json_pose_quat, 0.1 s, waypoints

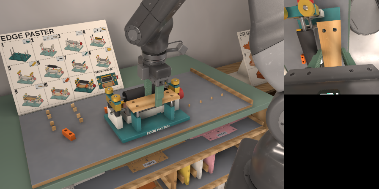R 434 -119 940, 6 -4 -100, -83 55 -7, 53. Base. Camera 122 483 1319, 44 -76 -48, -87 -49 -4
{"arm": {"position": [0.434, -0.119, 0.940], "rotation": [0.017, -0.475, 0.879, -0.033], "gripper": 0.053}, "base": [0.000, 0.000, 0.000]}

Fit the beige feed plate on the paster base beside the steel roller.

{"arm": {"position": [0.434, -0.118, 0.933], "rotation": [0.017, -0.479, 0.877, -0.033], "gripper": 0.043}}
